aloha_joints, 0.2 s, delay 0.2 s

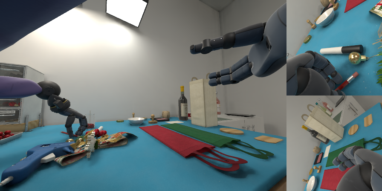R joints 105 34 -75 143 -151 86 6, 503 -19 224, 47 88 -7, 79 -45 -40, 83, tips 17 -11 104, 26 92 107, 7 92 107. L joints 77 85 -61 105 78 -56 17, 557 471 16, -2 1 -100, -100 10 2, 13, tips 17 -26 106, 26 -54 107, 7 -54 107. Torso joints 158. Camera 270 34 144, 92 37 8, 38 -93 0
[1.343, 1.483, -1.058, 1.832, 1.353, -0.981, 0.292, 0.16, 0.017, -0.026, 0.106, 0.026, -0.054, 0.107, 0.007, -0.054, 0.107, 1.840, 0.586, -1.311, 2.490, -2.631, 1.506, 0.108, 1.00, 0.017, -0.011, 0.104, 0.026, 0.092, 0.107, 0.007, 0.092, 0.107, 0.158]

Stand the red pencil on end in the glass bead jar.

[1.340, 1.478, -1.057, 1.860, 1.332, -0.985, 0.328, 0.15, 0.017, -0.026, 0.106, 0.026, -0.053, 0.106, 0.007, -0.055, 0.107, 1.839, 0.586, -1.311, 2.490, -2.631, 1.506, 0.108, 1.00, 0.017, -0.011, 0.104, 0.026, 0.092, 0.107, 0.007, 0.092, 0.107, 0.158]
